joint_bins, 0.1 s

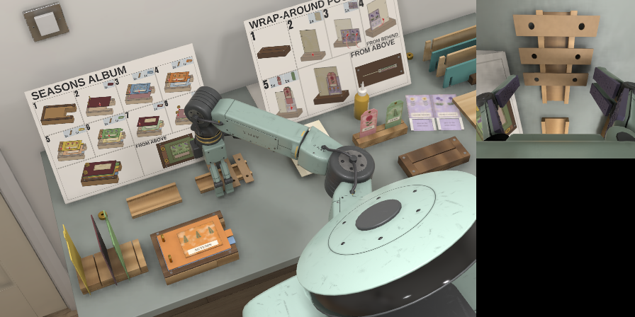R joints 36 88 -83 77 -93 97 133, 833 25 22, 0 0 -100, -100 4 0, 110. Torso joints 616. Base. Camera -224 288 1337, 62 -19 -76, -39 -92 -9

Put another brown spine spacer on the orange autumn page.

128 128 128 128 128 128 128 235 128 128 128 128
